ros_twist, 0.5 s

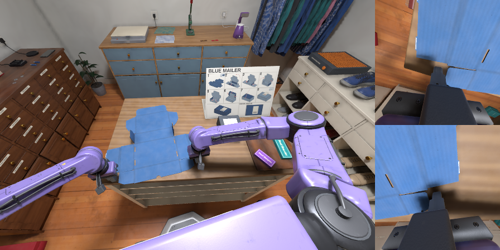R 394 -149 872, 0 0 -100, -5 -100 0, 0. L 413 258 872, 1 0 -100, -5 -100 0, 0. Base. Head -16 52. Camera 122 -21 1537, 59 -17 -79, -27 -96 0

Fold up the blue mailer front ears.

right_twist: {linear: {x: 0.001, y: 0.026, z: 0.003}, angular: {x: 0.01, y: 0.00, z: 0.00}}
right_gripper: {position: 0.000}
left_twist: {linear: {x: -0.003, y: -0.026, z: 0.003}, angular: {x: -0.01, y: 0.00, z: 0.00}}
left_gripper: {position: 0.000}
cmd_vel: {linear: {x: 0.000, y: 0.000}, angular: {z: 0.000}}
head: {pan: 0.00, tilt: 0.00}
